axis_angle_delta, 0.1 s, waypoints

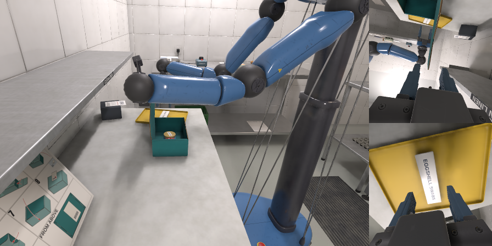R 579 -339 933, -1 0 -100, 96 -30 -1, 64. L 668 106 1147, -9 -93 -36, 100 -10 0, 40. Base. Camera 666 855 1387, -16 -89 -43, -99 16 3

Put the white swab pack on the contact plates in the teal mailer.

right position: -0.2 0.2 -4.1; rotation: -0.04 -0.01 1.00 0.9
left position: 0.0 0.0 -0.1; rotation: 0.05 -0.99 -0.12 0.5
base: 0.0 0.0 0.0
